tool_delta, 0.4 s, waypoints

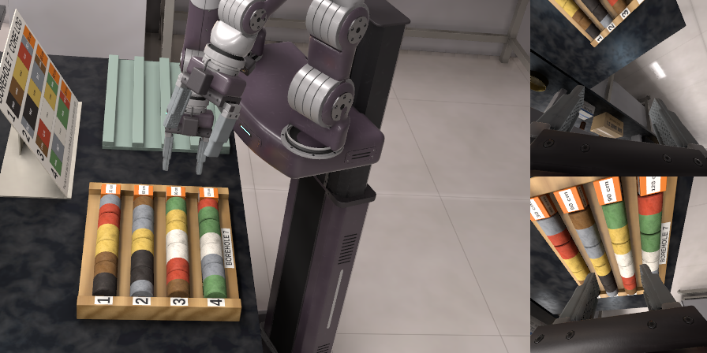R -42 1043 1459, -5 95 -31, 99 8 8, 60. L -23 786 1191, -28 92 -28, 71 0 -71, 94. Base. Camera 2080, 7 58 81, 99 -13 0

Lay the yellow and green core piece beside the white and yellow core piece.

R491495482500517499500 L499500501500500500500 B500500500
